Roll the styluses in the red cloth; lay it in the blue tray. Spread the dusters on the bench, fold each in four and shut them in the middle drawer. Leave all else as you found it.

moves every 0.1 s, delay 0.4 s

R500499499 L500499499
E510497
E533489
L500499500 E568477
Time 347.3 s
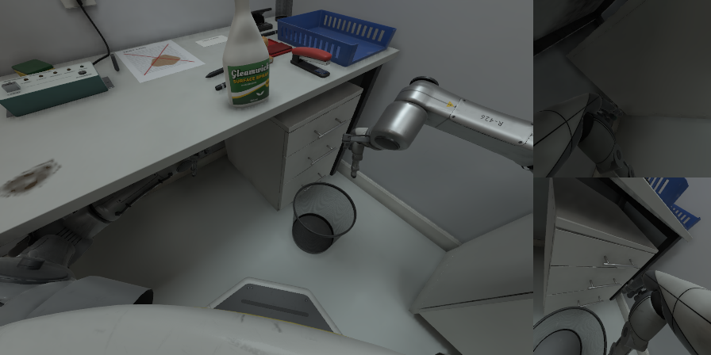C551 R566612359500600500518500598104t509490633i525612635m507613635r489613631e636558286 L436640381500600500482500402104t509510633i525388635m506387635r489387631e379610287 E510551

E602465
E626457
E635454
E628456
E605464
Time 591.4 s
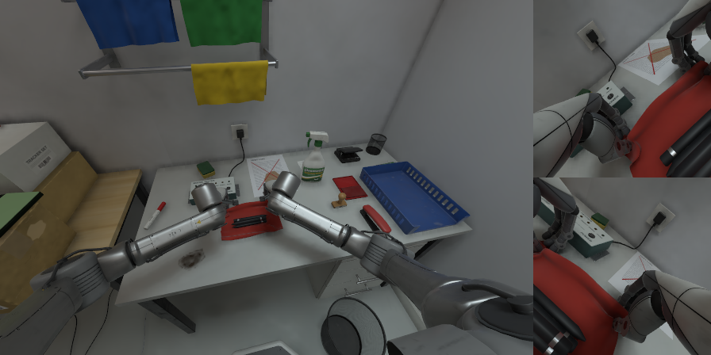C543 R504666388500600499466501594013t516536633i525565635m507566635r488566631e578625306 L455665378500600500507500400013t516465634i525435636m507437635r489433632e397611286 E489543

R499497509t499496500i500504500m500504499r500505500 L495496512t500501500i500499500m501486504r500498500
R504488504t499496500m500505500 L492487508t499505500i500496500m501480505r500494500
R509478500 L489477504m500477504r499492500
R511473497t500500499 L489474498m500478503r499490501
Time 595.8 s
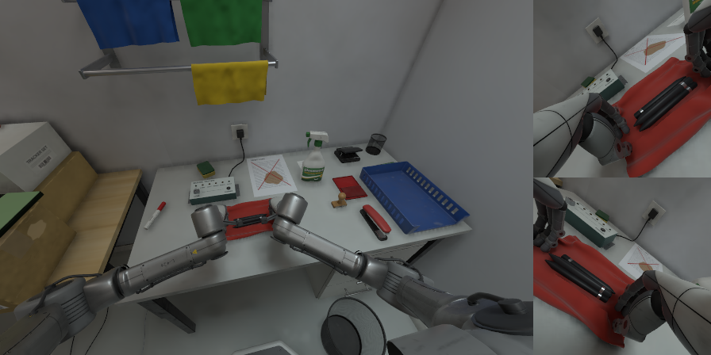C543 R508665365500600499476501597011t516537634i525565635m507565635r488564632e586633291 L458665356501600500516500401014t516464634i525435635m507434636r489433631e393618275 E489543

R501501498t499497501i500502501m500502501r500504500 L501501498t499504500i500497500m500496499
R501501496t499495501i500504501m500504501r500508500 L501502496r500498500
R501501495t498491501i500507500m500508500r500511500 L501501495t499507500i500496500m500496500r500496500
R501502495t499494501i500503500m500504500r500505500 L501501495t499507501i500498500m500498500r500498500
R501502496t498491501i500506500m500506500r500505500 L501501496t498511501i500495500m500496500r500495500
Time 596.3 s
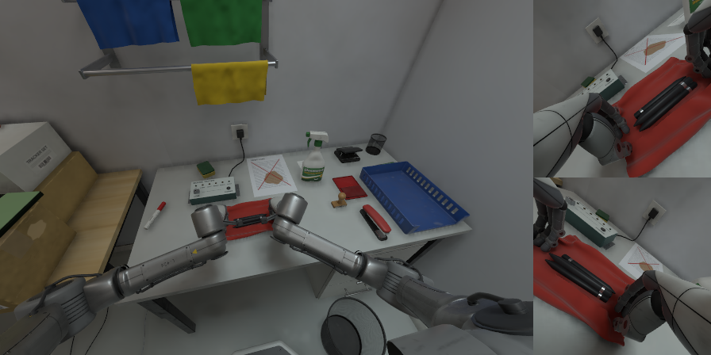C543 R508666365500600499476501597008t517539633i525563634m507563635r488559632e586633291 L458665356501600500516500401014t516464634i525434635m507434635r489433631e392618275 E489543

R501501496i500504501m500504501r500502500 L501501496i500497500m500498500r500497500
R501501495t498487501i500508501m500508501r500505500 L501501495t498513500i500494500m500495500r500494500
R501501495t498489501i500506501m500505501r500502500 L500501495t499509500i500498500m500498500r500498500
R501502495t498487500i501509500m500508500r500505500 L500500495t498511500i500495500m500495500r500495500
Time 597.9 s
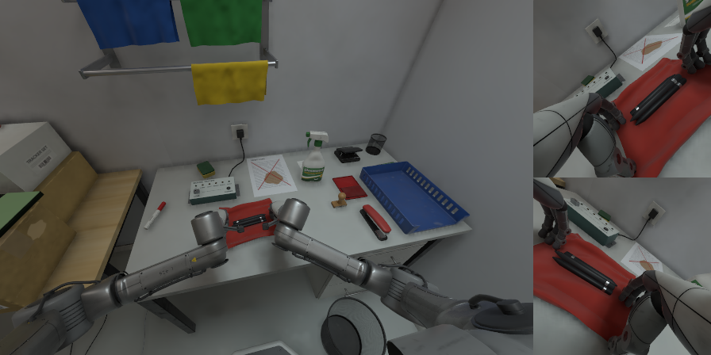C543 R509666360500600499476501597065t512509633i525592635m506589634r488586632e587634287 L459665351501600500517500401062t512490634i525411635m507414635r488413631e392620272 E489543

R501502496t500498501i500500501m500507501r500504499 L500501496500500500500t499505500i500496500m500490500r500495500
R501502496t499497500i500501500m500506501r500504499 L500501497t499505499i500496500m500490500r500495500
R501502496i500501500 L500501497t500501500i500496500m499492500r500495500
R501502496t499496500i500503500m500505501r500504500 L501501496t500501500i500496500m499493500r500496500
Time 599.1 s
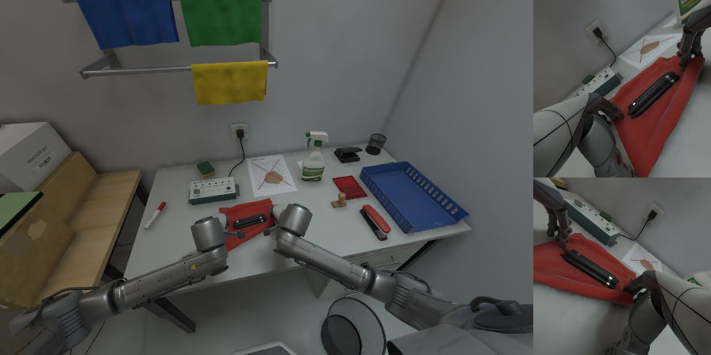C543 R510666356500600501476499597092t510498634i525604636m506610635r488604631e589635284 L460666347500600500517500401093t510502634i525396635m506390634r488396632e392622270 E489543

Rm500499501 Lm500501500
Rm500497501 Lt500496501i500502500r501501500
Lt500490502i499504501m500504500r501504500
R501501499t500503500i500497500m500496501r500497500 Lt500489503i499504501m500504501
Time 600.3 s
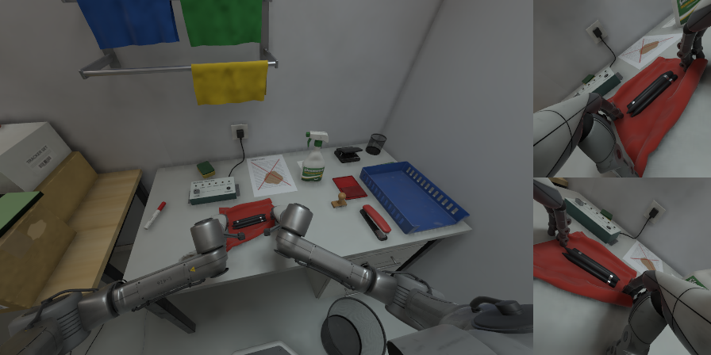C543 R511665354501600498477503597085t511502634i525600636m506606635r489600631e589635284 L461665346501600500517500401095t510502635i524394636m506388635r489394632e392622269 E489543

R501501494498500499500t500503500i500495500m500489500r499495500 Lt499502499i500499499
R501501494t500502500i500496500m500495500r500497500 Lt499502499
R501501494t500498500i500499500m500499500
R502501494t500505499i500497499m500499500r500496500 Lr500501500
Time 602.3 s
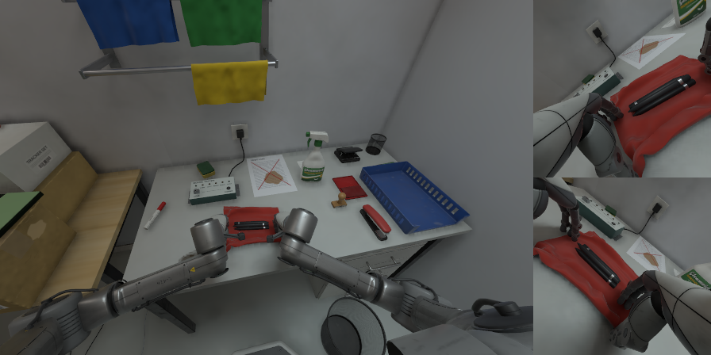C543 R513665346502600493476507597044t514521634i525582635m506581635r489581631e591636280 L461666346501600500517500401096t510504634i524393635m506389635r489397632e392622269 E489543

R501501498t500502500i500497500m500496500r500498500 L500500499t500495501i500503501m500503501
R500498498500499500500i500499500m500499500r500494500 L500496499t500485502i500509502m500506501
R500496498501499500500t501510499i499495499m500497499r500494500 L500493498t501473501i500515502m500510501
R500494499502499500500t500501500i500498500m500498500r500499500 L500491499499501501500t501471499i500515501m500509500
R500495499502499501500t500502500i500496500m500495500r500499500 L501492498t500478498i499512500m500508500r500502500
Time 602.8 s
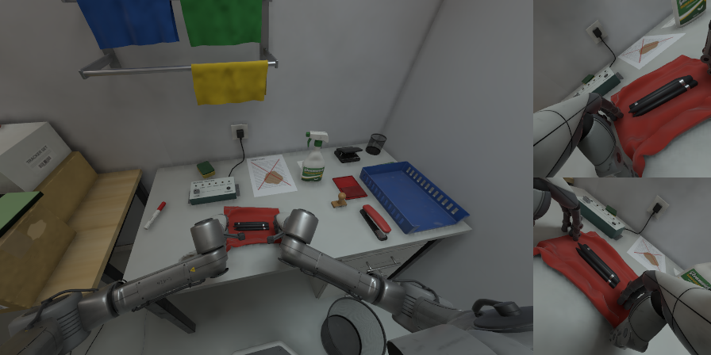C543 R513665345502600493476507597043t514521634i525581635m507580635r489581631e591636279 L461666346501600500516500401096t510504634i524393635m506389635r489397632e392622269 E489543

R499497499t500501501i500497501r500497500 L501495497500501500500t499509499i500489498m500500499r500500499
R499498499501499500500i500496500m500496500 L501497497t500503499i501489498m500501500r500503500
Rt500501500i500499500m500499500r500497500 L500499498500501500500t500502499i501494498m500504499r500506500
R500499499t500506499i500496499m500497500r500495500 Lt500498499i501506499m500509500r500509500
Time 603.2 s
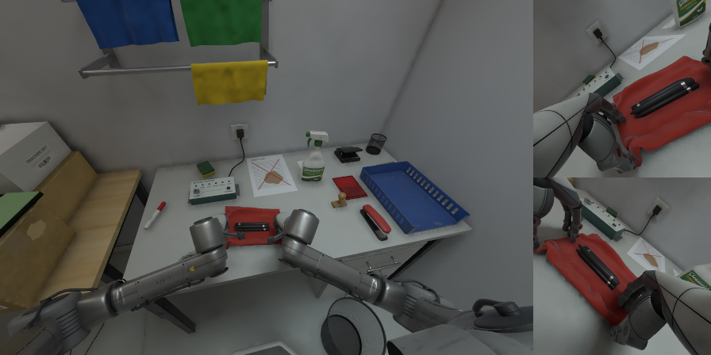C543 R513664345502600494475506597034t515527633i524577635m507577635r489576631e592636279 L461664345500600500516500401060t513480636i524408637m506398636r489397632e392621270 E489543

Rt500501500i500499500m500499500r500500501 Lt500498500i500509500m500510500r500510500
Rt500503500i500499500r500498500 Li500510500m500511500r500510500
Rt500498500i500501500m500501500r500502500 Lt500499500i500511500m500511500r500511500
Rt500499500i500501500 Lt500499500i500511500m500511500r500511500
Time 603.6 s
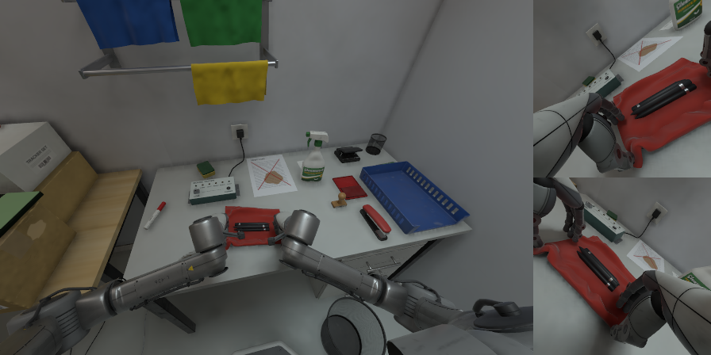C543 R513663345501600496474505596029t515527634i525573635m507573635r489573631e592636279 L461662344500600499515499401060t514478634i525402635m506402635r489400631e391621270 E489543

Rr500502500 Lt500499500i500505500m500505500r500505500
R500500499 L500500499i500505500m500504500r500505500
R500502499 L500502499t500495499r500506500
R500503499 L500503499t501485497i499509499m500505499r500506500
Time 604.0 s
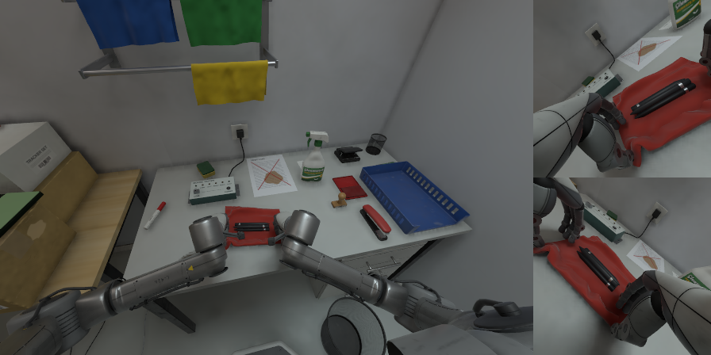C543 R513663344501600496474505596026t515530634i525572635m507572635r489571631e592636279 L461663344500600499514499401045t514476634i525414635m506415635r489413631e391621270 E489543

R500503499 L500503499t500501500i500501500m500501500r500501500
Lt499505501
Li500497501
hold
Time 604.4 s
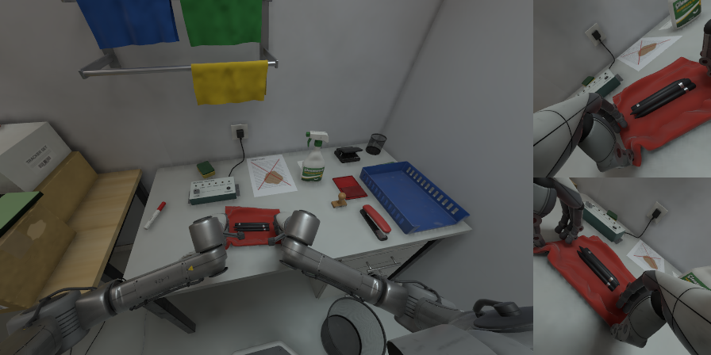C543 R513663344501600496474505596027t515529634i525573635m507572635r489573631e592636278 L461663344500600499514499401036t514475634i525422635m506422635r489422631e391621270 E489543

hold
Rt500501500m500499500r500498500 Lt500498500i500502500m500501500r500502500
Rt501504500i500496500m500495500r500495500 Lt501494500i500506500m500504500r500505500
Rr500495500 Li500506500m500505500
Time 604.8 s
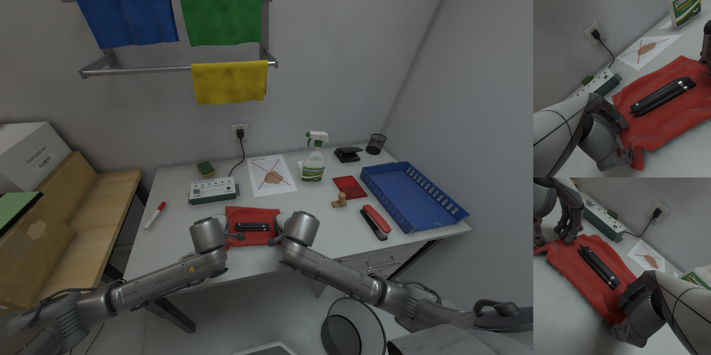C543 R513664344501600496474505596027t515529634i525573635m507572635r489573631e592636278 L461664344500600499514499401035t514474634i525423635m506424635r489423631e391622269 E489543

Rt501504500i500496500m500495500r500495500 Lt501495500i500506500m500505500r500505500
Rt500503500i500496500m500495500r500495500 Lt501496500i500507499m500505500r500505500
Rt500503500i500496500m500495500r500495500 Lt501496500i500506499m500505500r500505500
Rt500503500i500496500m500495500r500495500 Li500506500m500505500r500505500
Rt501503500i500496500m500495500r500495500 Lt501496500i500504500m500505500r500505500
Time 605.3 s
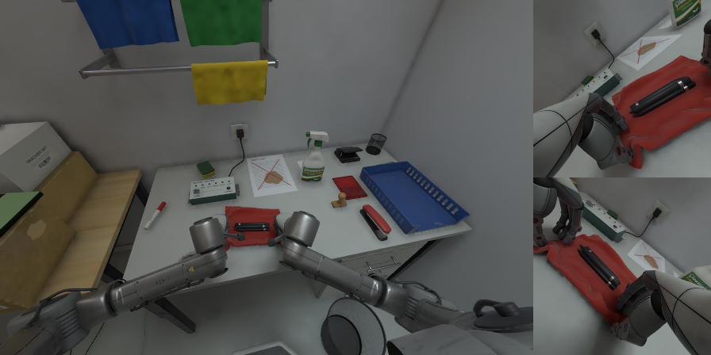C543 R513664344501600496474505596021t515532634i525570635m507569635r489569631e592636278 L461664344500600499514499401027t515471634i525428636m506427635r489427631e391622269 E489543

Rt501503500i500496500m500495500r500495500 Lt501496500i500504500m500505500r500505500
Rt501503500i500495500m500495500r500495500 L500501499t501496500i500505500m500505500r500505500
Rt501503500i500495500m500495500r500494500 Lt501496500i500505500m500505500r500505500
R500500500t501503501i500495500m500495500r500494500 L500502499t501496500i500505500m500505500r500505500
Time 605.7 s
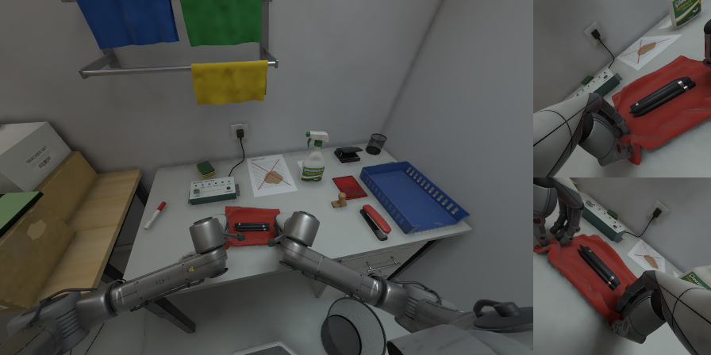C543 R513664344501600496474505596012t516535634i525565635m507563635r489563631e592636278 L461664344500600499514499401016t516466634i525435635m506433635r489433631e391622269 E489543

R500502500t501503501i500495500m500495500r500495500 L500502499t501496500i500506500m500505500r500505500
R500502499t501504500i500495500m500496500 L500502499t501495500i500505500m500505500r499506500
R500502499t501506500i500494499 L500502499t501496500i500506499m500505500r499506500
R500503499t501507500 L500502499t501495500m500506500
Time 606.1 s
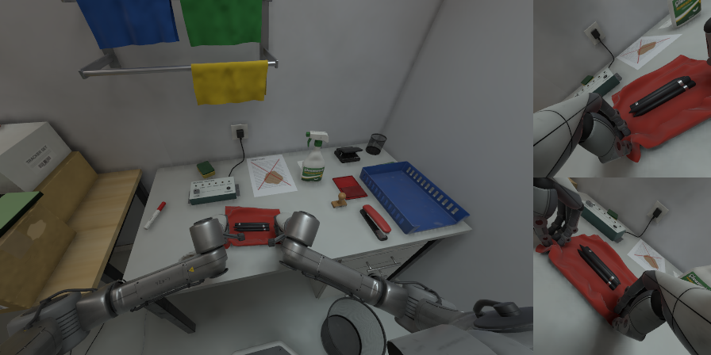C543 R513664344501600496474505596003t517539634i525560635m507557636r489557632e592636278 L461664344500600499515499401006t516462634i525441636m506439635r489439632e391622269 E489543

Rt501508499i500497499 Lt501494500
Rt502514495i498492497m500496498
Rt503525490i496486494m499493496 Lt501492499i499503499m500503499
R499502499t504534484i494480491m499490494 Lt502482493i497509496m500505497
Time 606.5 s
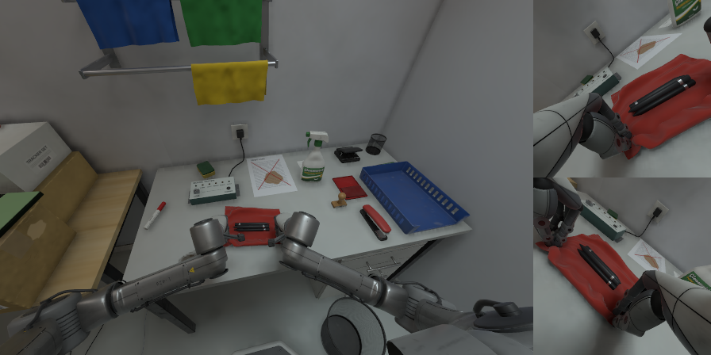C543 R513665345501600496474504596000t517541635i525555636m507552636r489552632e592636278 L461665344500600499515499401000t517458635i525446636m506445636r488446632e391622269 E489543

Rt504534484 Lt504471487i496514493m499508495
Rt504533485 Lt504467484i495517492m499509495
Rt504533485 Lt504468484i496519491
Rt504533485 Lt504469485
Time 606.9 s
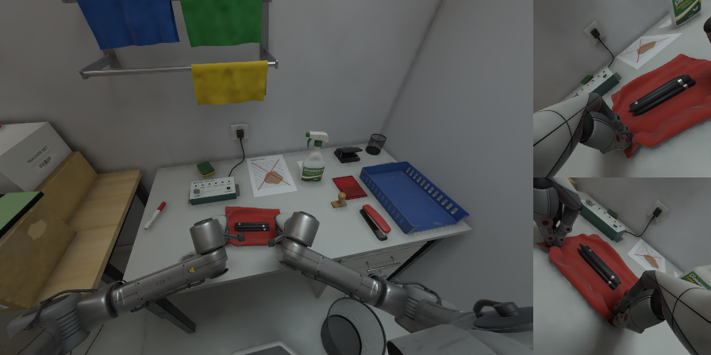C543 R513665345501600496474504596000t517543635i526554636m507551635r489552632e592636278 L461665345500600499515499401000t517456636i525448635m507448636r488448632e391622269 E489543

R500502499t504533485 Lt504470485
Rt504533485 Lt504470485m498508495
Rt504533484 Lt504470485
Rt504533484 Lt504470485
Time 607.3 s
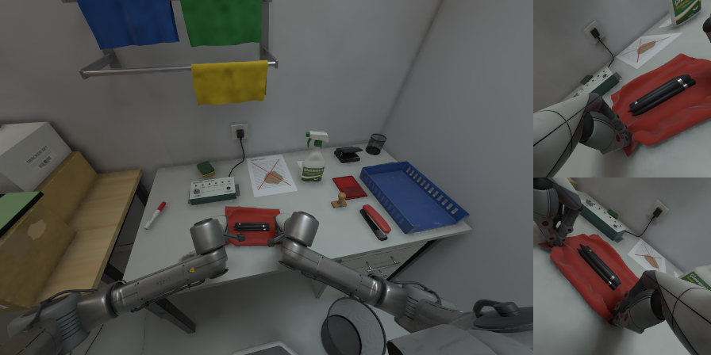C543 R513665345501600496474504596000t517543635i525553635m508550635r489552632e592636278 L461665344500600499515499401000t518453635i525446636m507450635r488448632e391622269 E489543

Rt504533485 Lt503471486
R501502498t504533485 Lt503471486
R502500495t504533485 L502499496t503471486
R504497492501499500500t504533485 L504496492500501500500t503471486
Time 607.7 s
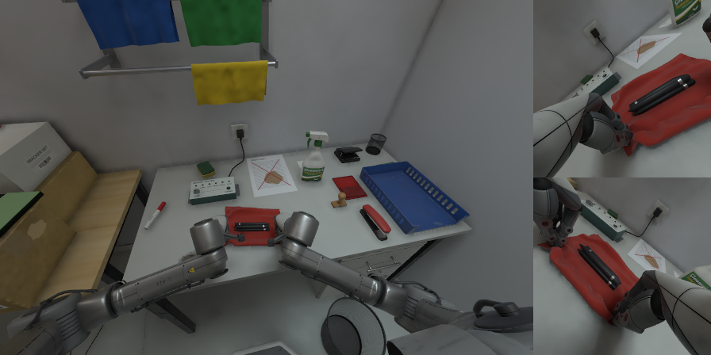C543 R513665345501600496474504596000t517543635i525553635m508549635r489552632e592636278 L461665344500600499515499401000t518452634i526446636m506450635r488448632e391622269 E489543

R505495490502498500500t504533485 L505494489500502500500t503471486
R506494490502498501500t504533485m498493496 L504492488501502500500t503471486
R505493491502498501500t504533485 L505492488501502500500t503471486
R504493491t504533485 L505493489t503471486i494519491
R504493491501499500500t504533485 L504493489500502500500t503471486
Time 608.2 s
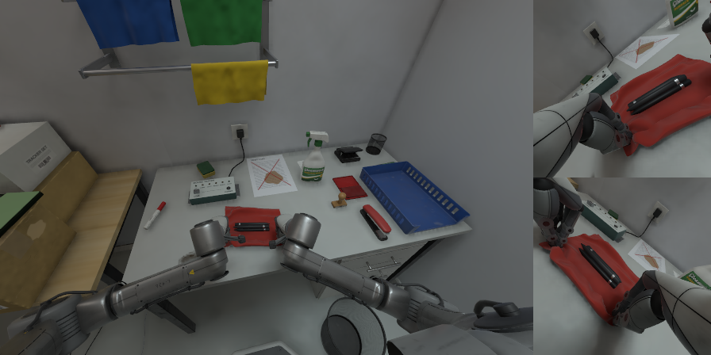C543 R514665343501600496473504596000t517543635i525553635m508550635r489552632e593636277 L462665342500600499514499401000t518452634i526446636m506450635r488448632e392622268 E489543

R505494491501499500500t504533485 L504493490t503471486
R503495493t504533485 L503495493t503471486
Rt504533485 Lt503471486
R500499499t504533485 Lt503471486
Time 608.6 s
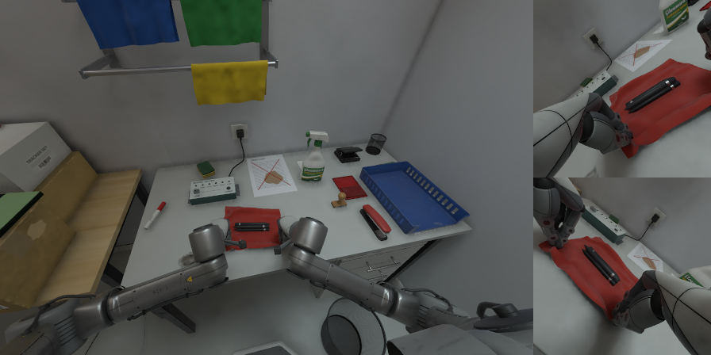C543 R516662340500600499471501596000t517543635i525553635m508550635r489552632e597636274 L464662338500600500511500401000t518452634i526446636m506450635r488448632e391623267 E489543

Rt504533485 Lt503471486
Rt504533485 Lt503471486
Rt504533485 Lt503471486
Rt504533485 L500499498t503471486
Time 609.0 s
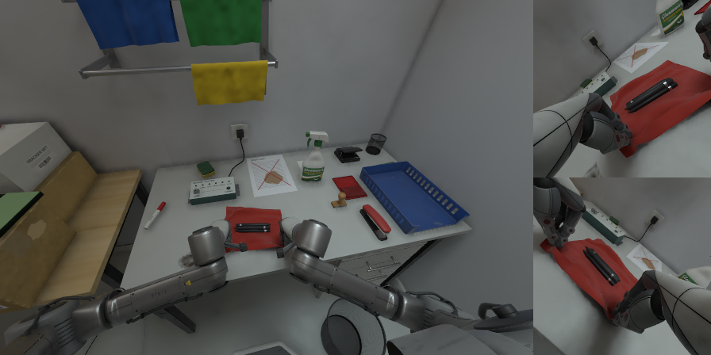C543 R517661338500600500470500595000t517543635i525553635m508550635r489552632e598635272 L465660336500600500510500401000t518452634i525446636m506450635r488448632e391623266 E489543

R502499497t504533485 L502499495t503471486
R505499495t504533485 L505499491t503471486
R507499494t504533485 L507499489t503471486
R507499494t504533485 L508498488t503471486e503502500
R506498494501500500500t504533485 L508499488t503471486
R506498494t504533485 L507499489t503471486
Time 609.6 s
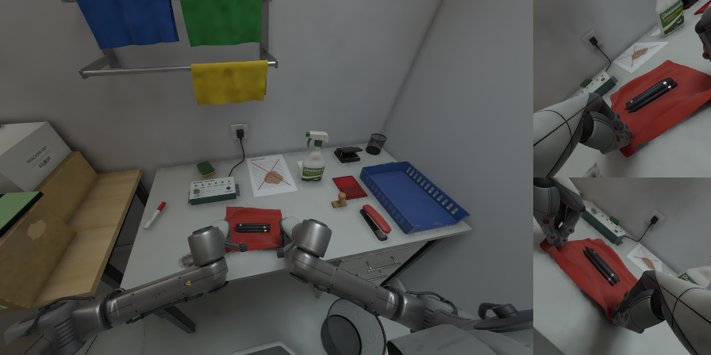C543 R517661337500600499470501595000t517543635i525553635m508550635r489552632e599635272 L465660335500600500510500401000t518452634i525446636m506450635r488448632e391624266 E489543

R506499493t504533485 L507499489t503471486
R506499493t504533485 L507498489t503471486
R506499494t504533485 L507499488t503471486
R507498494t504533485 L507499488t503471486
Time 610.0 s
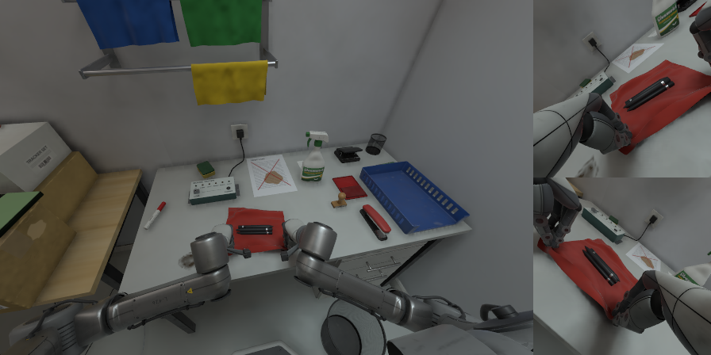C543 R520660335500600500470500595000t517543635i525553635m508550635r489552632e601635269 L468660331500600500510500401000t518452634i525446636m506450635r488448632e392625265 E489543

R507498494t504533485 L507499489t503471486
R507498493t504533485 L508498489t503471486
R506499494t504533485 L508498489t503471486
R506499494t504533485 L507499488t503471486
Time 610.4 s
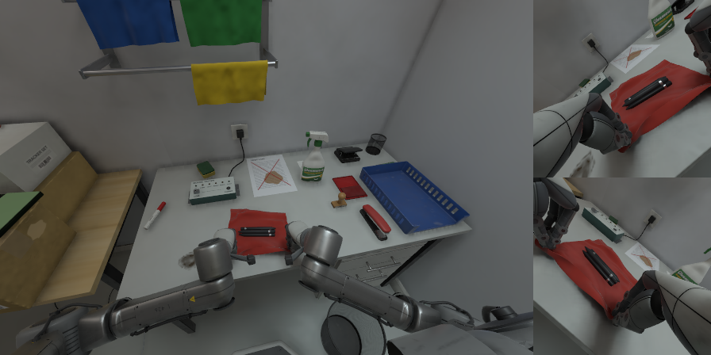C543 R522660333500600500470500595000t517543635i525553635m508550635r489552632e604634267 L471660327500600500510500401000t518452634i525446636m506450635r488448632e394627264 E489543

R506499494t504533485 L507499488t503471486e503502500
R506498493t504533485 L507499489t503471486
Rt504533485 L504499493t503471486
Rt504533485 Lt503471486
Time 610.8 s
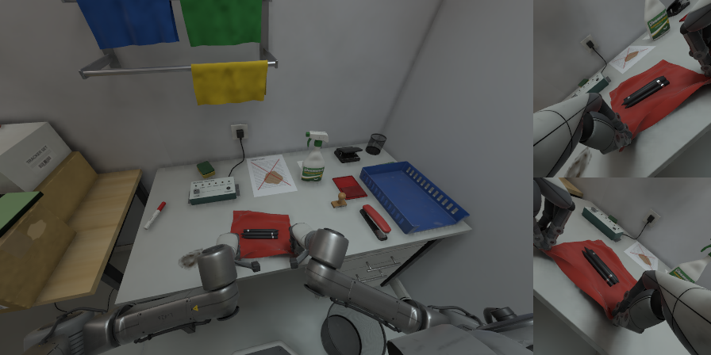C543 R525660331500600500470500595000t517543635i525553635m508550635r489552632e606633264 L474659322500600500510500401000t518452634i525446636m506450635r488448632e397629263 E489543

R500500499t504533485 L500499499t500501500i500501499m500495500r500496500
Rt504533485 Lt500502500i500499500m500495501
Rt504533485
Rt504533485 Lt501497498i499502499
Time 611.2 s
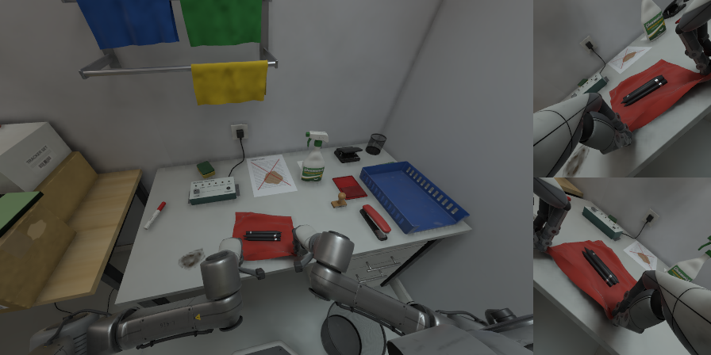C543 R527659329500600500470500595000t517543635i525553635m508550635r489552632e608632262 L476659319500600500510500401000t518452634i525446636m506450635r488448632e398630263 E489543

Rt504533485 Lt501497499m501500500
Rt504533485 Lt501496499m500501500
Rt504533485 Lt501496499i499503499
Rt504533485 L499500500500501500500t500499499i500499500m500497500r500497500
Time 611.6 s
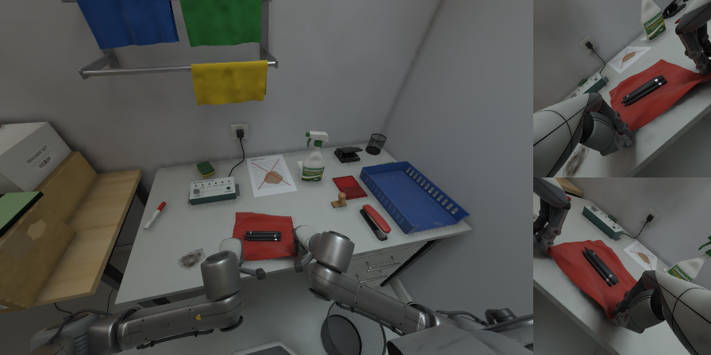C543 R527660329500600500470500595000t517543635i525553635m508550635r489552632e608632262 L476659319500600500510500401000t518455635i526444636m506446635r488445632e399630263 E489543

Rt504533485 L499500503t498509500i501490501m500489501r500489500
Rt504533485 L500501505500501500500t497517500i500483501m500485501r501484500
Rt504533485 L500501505500501500500t497519500i500483500m500484500r501488500
Rt504533485 L500500504i499488499m500488499r500491500
Rt504533485 L500500504500502500500i499495499r500494500
Rt504533485 L500500505
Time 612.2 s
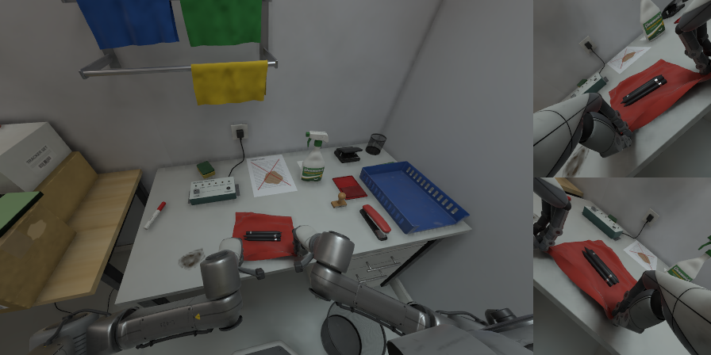C543 R527660329500600500470500595000t517543635i525553635m508550635r489552632e608632262 L476659319500600500509500400000t518456634i526442636m506443635r488441632e398630263 E489543

Rt504533485 L500501505
Rt504533485 L500501504
Rt504533485 L500501504501501500500
Rt504533485 L499501504
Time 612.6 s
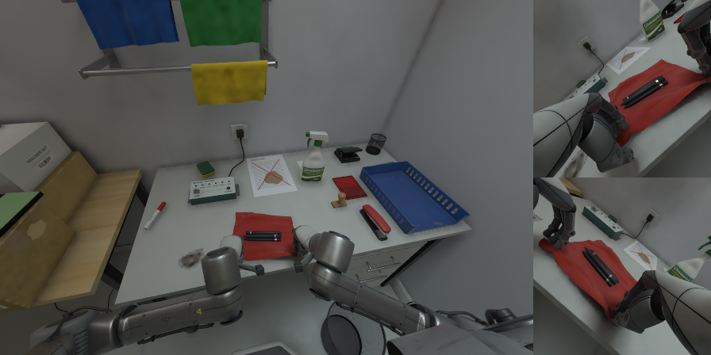C543 R527660329500600500470500595000t517543635i525553635m508550635r489552632e608632262 L476660321500600500508500400033t515474634i525424636m506426635r489426632e398629264 E489543

Rt504533485 L499502503
Rt504533485 L500502503
Rt504533485 L500502504
Rt504533485 L500503503
